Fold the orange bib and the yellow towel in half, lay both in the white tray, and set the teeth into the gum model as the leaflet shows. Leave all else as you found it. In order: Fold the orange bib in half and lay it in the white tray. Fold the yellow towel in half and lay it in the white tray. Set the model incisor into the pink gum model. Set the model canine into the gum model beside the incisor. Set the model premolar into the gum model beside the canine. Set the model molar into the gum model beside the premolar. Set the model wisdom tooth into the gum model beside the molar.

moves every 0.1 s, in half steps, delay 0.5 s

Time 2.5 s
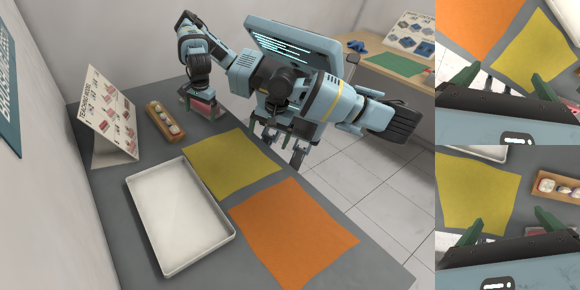C544 R487646436500600501415499552110e470584511 L546637390500600500415500552110e617593366

hold
hold
hold
R498500501
R495498504
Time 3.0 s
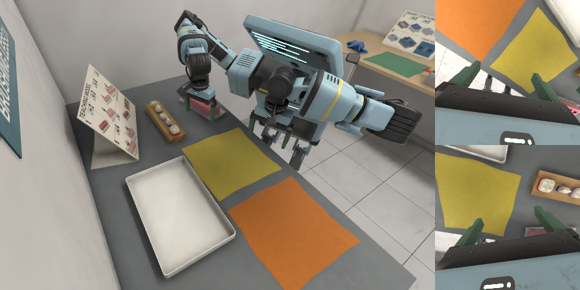C544 R487646437500600501415500552110e470584512 L546636391501600500415500552110e617593366

R491498505
R488498509498502501500e501502515
R485496512496502499500e504502522
R482494515496502499500e503504526
R476494517e501508527
R475496520496502499500e500512530
R474498522496502499500e500514536
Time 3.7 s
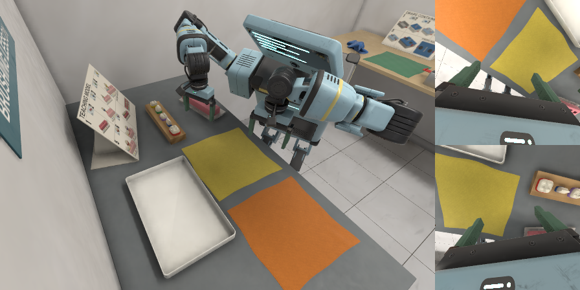C544 R485646438500600500415500553110e470585513 L546636391501600500415500552110e617593366

R473498525495502498500e503514537
R471498525495502498500e501520538
R473498527492500496500e502524540
R474502528492500496500e500528542
R474506528492500496500e500532540
